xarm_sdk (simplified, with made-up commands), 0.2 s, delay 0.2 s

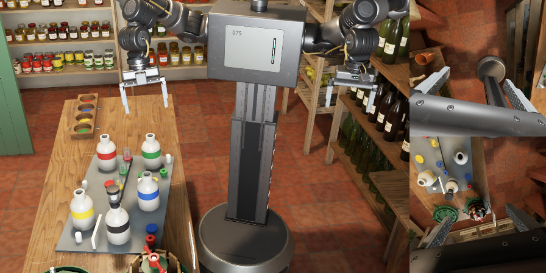R 576 -261 493, 19 18 -96, -40 91 10, 110. L 430 344 504, 0 0 -100, 0 -100 0, 110. Base. Camera 1708 202 1187, -81 -20 -55, -24 97 1
right.set_servo_cartesian([575.5, -261.4, 493.5, 174.4, 14.4, -158.0])
right.set_gripper_position(850)
left.set_servo_cartesian([429.7, 343.8, 503.8, 180.0, 0.0, 0.0])
left.set_gripper_position(850)
base.move(0.0, 0.0, 0.0)

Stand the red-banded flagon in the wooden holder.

right.set_servo_cartesian([586.7, -341.1, 460.2, 166.2, 6.6, -208.6])
left.set_servo_cartesian([429.8, 343.8, 503.7, 180.0, 0.0, 0.0])
